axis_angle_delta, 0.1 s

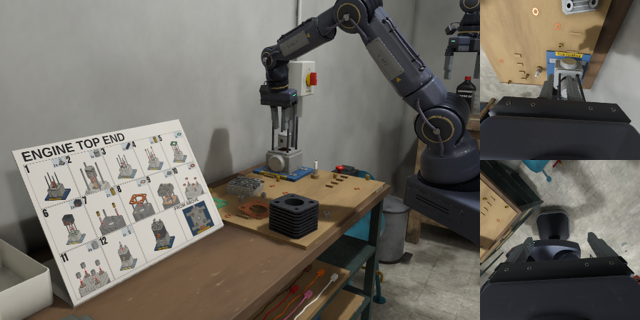R 340 -125 1210, 0 0 -100, 0 -100 0, 110. L 473 454 1050, 12 -15 -98, 81 59 0, 24. Base. Camera -725 959 1298, 92 -28 -27, -29 -96 0

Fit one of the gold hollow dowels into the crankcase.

right position: 0.0 0.0 0.0; rotation: -0.06 -1.00 0.01 0.1
left position: -0.5 0.4 -5.5; rotation: -0.80 -0.60 -0.01 8.5; gripper: 2.5
